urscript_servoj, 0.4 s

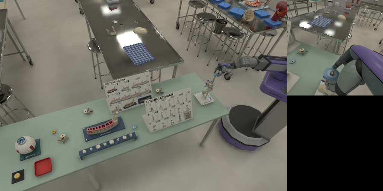R joints -55 107 95 -33 -78 93, 514 494 347, 21 42 -88, 87 -49 -3, 13, tips 16 22 122, 15 66 123, 7 33 73, -8 29 66, -17 30 58. Torso joints 606. Base. Camera 346 1793 1390, 37 -53 -76, -80 -60 3
servoj([-0.9546, 1.8607, 0.095, -0.5809, -1.3588, 1.6150])
rq_move(220)
set_thumb([0.016, 0.022, 0.122])
set_index([0.015, 0.066, 0.123])
set_middle([0.007, 0.033, 0.073])
set_ring([-0.008, 0.029, 0.066])
set_little([-0.017, 0.030, 0.058])
set_torso([0.606])
set_base([0.000, 0.000, 0.0000])

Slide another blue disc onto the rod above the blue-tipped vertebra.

servoj([-0.9552, 1.7447, 0.079, -0.5981, -1.2627, 1.6820])
rq_move(253)
set_thumb([0.016, 0.027, 0.120])
set_index([0.016, 0.059, 0.122])
set_ring([-0.009, 0.029, 0.064])
set_little([-0.016, 0.030, 0.059])
set_base([0.000, 0.000, -0.0001])
